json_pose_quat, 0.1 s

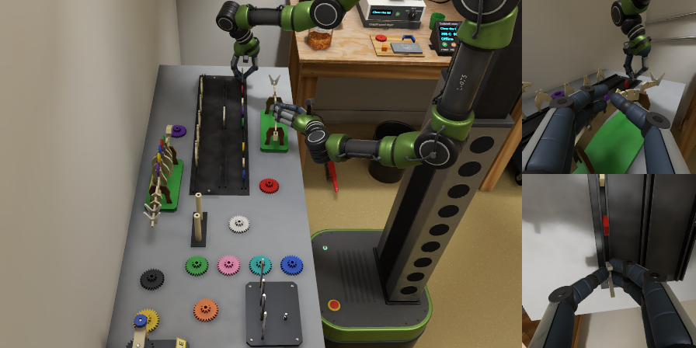R 509 -431 911, 9 0 -100, 100 3 9, 0, tips 0 -8 145, 12 8 146, -12 8 147. L 398 -148 988, 67 -74 -8, -74 -65 -17, 3, tips 0 11 146, 12 -10 147, -12 -9 147. Base. Camera 549 1067 1945, -6 -69 -72, -100 4 5
{"right": {"position": [0.509, -0.431, 0.911], "rotation": [0.034, 0.695, 0.717, 0.033], "gripper": 0.000, "thumb": [0.000, -0.008, 0.145], "index": [0.012, 0.008, 0.146], "middle": [-0.012, 0.008, 0.147]}, "left": {"position": [0.398, -0.148, 0.988], "rotation": [0.218, 0.643, -0.354, 0.643], "gripper": 0.003, "thumb": [0.000, 0.011, 0.146], "index": [0.012, -0.010, 0.147], "middle": [-0.012, -0.009, 0.147]}, "base": [0.000, 0.000, 0.000]}

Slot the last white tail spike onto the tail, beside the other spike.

{"right": {"position": [0.490, -0.414, 0.947], "rotation": [0.049, 0.583, 0.809, 0.049], "thumb": [0.000, 0.007, 0.137], "index": [0.012, -0.005, 0.141], "middle": [-0.012, -0.004, 0.141]}, "left": {"position": [0.397, -0.147, 0.983], "rotation": [0.220, 0.648, -0.353, 0.638], "gripper": 0.002, "thumb": [0.000, 0.010, 0.146], "index": [0.012, -0.009, 0.147], "middle": [-0.012, -0.008, 0.146]}}
